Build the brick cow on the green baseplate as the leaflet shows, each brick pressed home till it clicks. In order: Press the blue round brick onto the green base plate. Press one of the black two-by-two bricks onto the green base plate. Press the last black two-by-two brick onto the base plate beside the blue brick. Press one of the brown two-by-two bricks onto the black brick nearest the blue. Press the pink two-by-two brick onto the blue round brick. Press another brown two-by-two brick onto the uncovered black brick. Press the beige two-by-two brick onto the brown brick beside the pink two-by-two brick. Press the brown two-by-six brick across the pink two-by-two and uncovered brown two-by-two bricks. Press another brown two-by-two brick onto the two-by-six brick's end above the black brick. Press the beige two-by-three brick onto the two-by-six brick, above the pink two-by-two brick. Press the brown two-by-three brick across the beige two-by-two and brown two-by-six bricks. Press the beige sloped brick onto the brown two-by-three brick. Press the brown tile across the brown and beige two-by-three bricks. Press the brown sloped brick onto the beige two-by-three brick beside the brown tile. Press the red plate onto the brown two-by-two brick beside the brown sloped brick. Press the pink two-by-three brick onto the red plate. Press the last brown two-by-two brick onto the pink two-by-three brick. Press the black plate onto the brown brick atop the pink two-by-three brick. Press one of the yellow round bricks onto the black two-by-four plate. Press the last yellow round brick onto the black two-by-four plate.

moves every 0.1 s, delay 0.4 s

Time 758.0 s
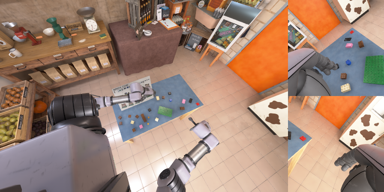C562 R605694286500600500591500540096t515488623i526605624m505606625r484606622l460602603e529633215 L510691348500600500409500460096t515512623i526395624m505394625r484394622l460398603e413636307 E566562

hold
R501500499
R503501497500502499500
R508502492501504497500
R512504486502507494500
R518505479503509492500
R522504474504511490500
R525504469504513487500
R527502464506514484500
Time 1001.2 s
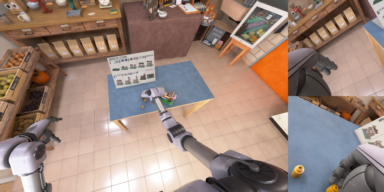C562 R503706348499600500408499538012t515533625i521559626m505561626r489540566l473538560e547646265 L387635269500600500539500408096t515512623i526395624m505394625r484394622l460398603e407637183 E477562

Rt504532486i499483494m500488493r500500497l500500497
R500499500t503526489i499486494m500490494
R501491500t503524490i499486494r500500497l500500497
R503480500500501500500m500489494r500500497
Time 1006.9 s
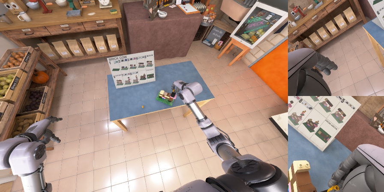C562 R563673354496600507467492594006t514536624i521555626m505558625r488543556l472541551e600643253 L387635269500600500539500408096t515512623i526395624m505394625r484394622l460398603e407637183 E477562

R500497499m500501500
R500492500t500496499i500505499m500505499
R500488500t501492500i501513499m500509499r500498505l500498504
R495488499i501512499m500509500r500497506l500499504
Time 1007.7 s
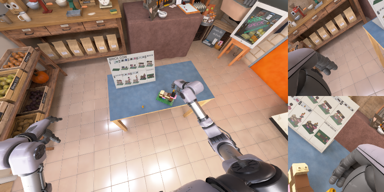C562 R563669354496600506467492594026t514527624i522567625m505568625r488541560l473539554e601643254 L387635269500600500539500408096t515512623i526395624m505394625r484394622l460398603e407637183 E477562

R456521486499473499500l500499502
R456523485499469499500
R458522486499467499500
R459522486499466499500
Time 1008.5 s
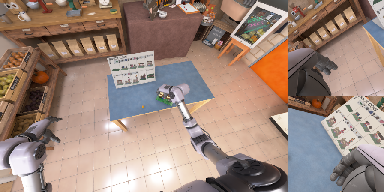C562 R535680344495600502421495561027t515526624i522567625m505567626r489540566l473537559e581650254 L387635269500600500539500408096t515512623i526395624m505394625r484394622l460398603e407637183 E477562

R457521486501469498500
R460520487501473498500
R466518488500479499500
R475514491500487500500
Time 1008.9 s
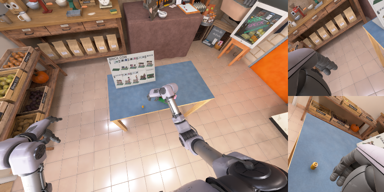C562 R515690337498600499401498510027t515526624i522567625m505567626r489540566l473537559e560649261 L387635269500600500539500408096t515512623i526395624m505394625r484394622l460398603e407637183 E477562

R483509494500492500500
R491505497
hold
hold
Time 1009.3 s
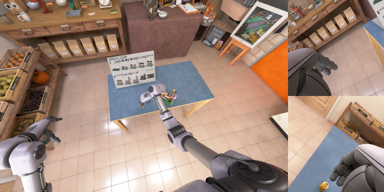C562 R501698332499600499402499479027t515526624i522567625m505567626r489540566l473537559e546645264 L387635269500600500539500408096t515512623i526395624m505394625r484394622l460398603e407637183 E477562

hold
hold
R500507500
R500513500
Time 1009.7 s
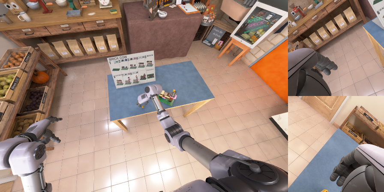C562 R498699332499600500403499476027t515526624i522567625m505567626r489540566l473537559e543644265 L387635269500600500539500408096t515512623i526395624m505394625r484394622l460398603e407637183 E477562

R500516499
R500514500
R500510500
R500506500
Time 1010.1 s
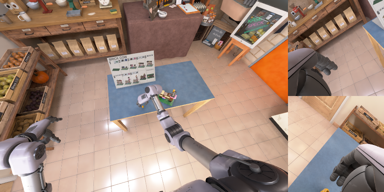C562 R498702332499600499403499476027t515526624i522567625m505567626r489540566l473537559e543644265 L387635269500600500539500408096t515512623i526395624m505394625r484394622l460398603e407637183 E477562

R500503500
hold
hold
R501500499
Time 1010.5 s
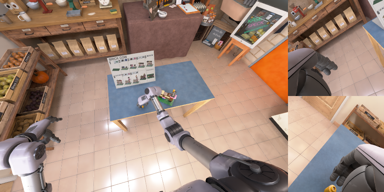C562 R498706332499600499403499476027t515526624i522567625m505567626r489540566l473537559e543644266 L387635269500600500539500408096t515512623i526395624m505394625r484394622l460398603e407637183 E477562

R501500498
hold
hold
hold
Rt500503500i500497500m500496500
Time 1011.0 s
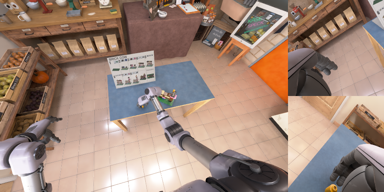C562 R498706331499600500403499476027t515526624i522567625m505567626r489540566l473537559e544644265 L387635269500600500539500408096t515512623i526395624m505394625r484394622l460398603e407637183 E477562

Rt500505500i500495500m500494500
hold
Rt500504500i500495500m500494500
Rt500504500i500495500m500494500
Rt500504500i500495500m500494500
Rt500504500i500495500m500494499
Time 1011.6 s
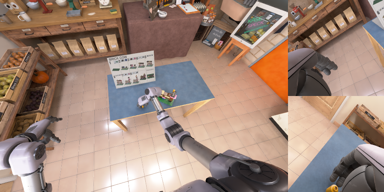C562 R498706331499600500403499476020t515529624i522564625m505563626r489540566l473537559e544644265 L387635269500600500539500408096t515512623i526395624m505394625r484394622l460398603e407637183 E477562

Rt500499500i499495500m500499499
Rt501506498i500497499m500496498
Rt502520493i499492496m500490495r500500498l500500498
Rt504531487i499488494m500486493r500500497
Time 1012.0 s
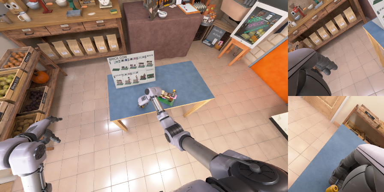C562 R498706331499600500403499476011t515532625i521559625m505558626r489540566l473537559e544644265 L387635269500600500539500408096t515512623i526395624m505394625r484394622l460398603e407637183 E477562

Rt502525490i499489495m500488494l500500497
R501496500t502523491i499489496r500500497
R502488500r500500497l500500498
R506478501500503500500l500500498
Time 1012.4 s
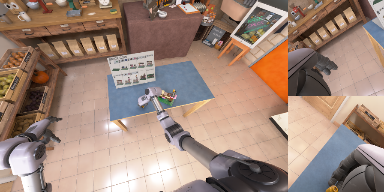C562 R498706331499600500403499476008t515534624i521557625m505556625r489540565l473537559e544644265 L387635269500600500539500408096t515512623i526395624m505394625r484394622l460398603e407637183 E477562

R514469503500508500500r500500497l500500498
R525467506500516500500t502524490i499488495m500487494l500500498
R536468508500525501500t503527488i499486494m500486492r500501497l500501498
R543472508500531501500t503530486i499484493m500484491l500501498
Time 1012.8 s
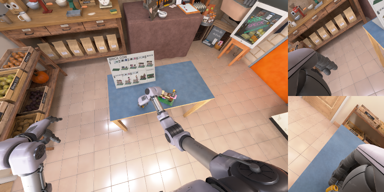C562 R499703331499600500403499476007t515535624i521557625m505556625r489540561l473537556e545645264 L387635269500600500539500408096t515512623i526395624m505394625r484394622l460398603e407637183 E477562

R543477508500534502500t504531485m500483491l500501498
R542479509500535502500r500501499
R541480509500536502500l500501499
R541481509500535501500
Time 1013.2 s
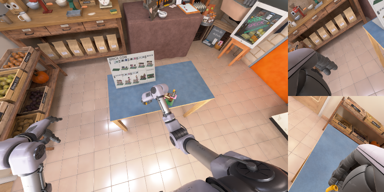C562 R511690334499600500400499503007t515535624i521557625m505556625r488541558l473538553e558650258 L387635269500600500539500408096t515512623i526395624m505394625r484394622l460398603e407637183 E477562

R542481509501536501500
R543479509501536501500
R545478509501534501500
R545480510502530501500
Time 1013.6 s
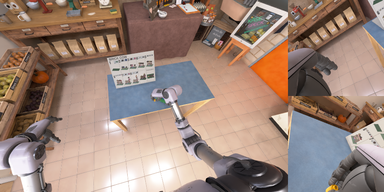C562 R528681337497600502414496551006t515536624i521557625m505556626r488542556l473539552e575652250 L387635269500600500539500408096t515512623i526395624m505394625r484394622l460398603e407637183 E477562

R541485509501523500500
R532493507501515500500
R522502505500507500500t503527488i499485494m500484492r500501499l500501499
R512507502t502521492i499488495m500487494
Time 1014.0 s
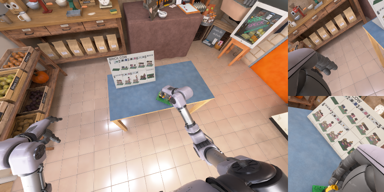C562 R546672341497600505450494586006t515536624i521557625m505556626r488542556l472539551e590650247 L387635269500600500539500408096t515512623i526395624m505394625r484394622l460398603e407637183 E477562

R505505501500500499500
hold
R499500500
hold
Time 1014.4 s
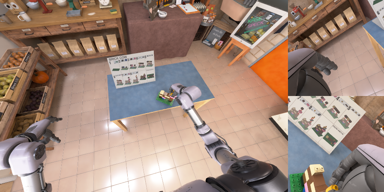C562 R559670344497600506466494594006t515536624i521557625m505556626r488543556l472540551e600646246 L387635269500600500539500408096t515512623i526395624m505394625r484394622l460398603e407637183 E477562

R500501499
R499503498500500498500
R499504498499500497500
R498504499
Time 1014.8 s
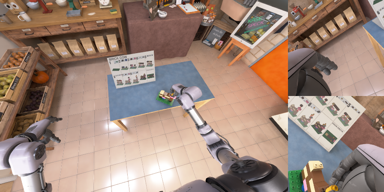C562 R559671344498600506466494594007t515535624i521557625m505556626r488543555l472540551e599646246 L387635269500600500539500408096t515512623i526395624m505394625r484394622l460398603e407637183 E477562

hold
R500501499
Rt502526490i499487495m500487493
R502501499t502522492i499489496m500488494
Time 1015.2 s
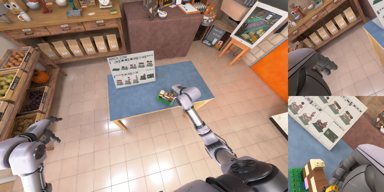C562 R559672343500600505466495594007t515535624i521557625m505556626r488543555l472540551e597647246 L387635269500600500539500408096t515512623i526395624m505394625r484394622l460398603e407637183 E477562

R502501500t502526490i499487495m500486493
R501501501t503528488i499485494m500485492
R499501502
R499501500t502525490i499487495m500486493
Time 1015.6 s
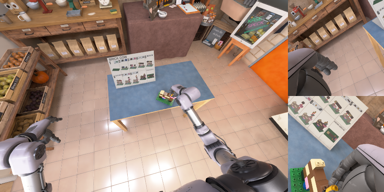C562 R559672343500600505466495594007t515535624i521557625m505556626r488543555l472540551e597647246 L387635269500600500539500408096t515512623i526395624m505394625r484394622l460398603e407637183 E477562

R499502499t502524490i499488495m500487493
R500502499t502522491i499489495m500488493
Rt502524490i499488495m500487493
Rt503527488i499486494m500486492
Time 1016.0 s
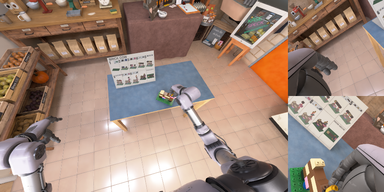C562 R559672344501600505466495594007t515535624i521557625m505556626r488543555l472540551e597647246 L387635269500600500539500408096t515512623i526395624m505394625r484394622l460398603e407637183 E477562

Rt503530486i499485493m500484491
Rt504531485i499484493m500483491
hold
R500502500
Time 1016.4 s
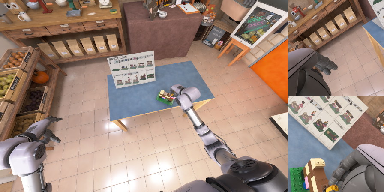C562 R559672343501600505466495594007t515535624i521557625m505556625r488543555l472540551e597647246 L387635269500600500539500408096t515512623i526395624m505394625r484394622l460398603e407637183 E477562

R500504500
R500505500
R500504500
hold
